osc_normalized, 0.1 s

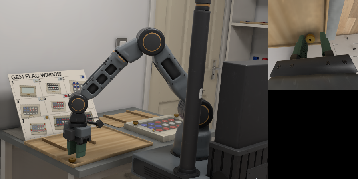R 312 353 44, 0 -1 -100, -99 -16 0, 34. Base. Camera -876 1197 561, 72 -67 -18, -67 -74 7

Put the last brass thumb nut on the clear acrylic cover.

[0.011, 0.014, -0.016, 0.000, 0.000, 0.000, 0.27, 0.000, 0.000, 0.000]
